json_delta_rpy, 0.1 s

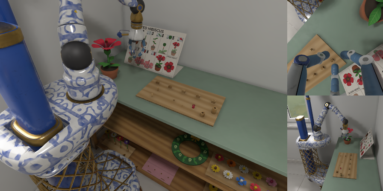R 450 8 224, -3 4 -100, 95 31 -2, 29, tips 0 -23 146, 19 11 146, -20 11 147. Camera -336 -548 669, 67 43 -61, 54 -84 0

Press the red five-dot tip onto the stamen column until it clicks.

{"arm": {"position": {"x": -0.9, "y": -22.1, "z": -9.6}, "rotation": {"roll": 0.0, "pitch": -0.2, "yaw": 1.6}}}
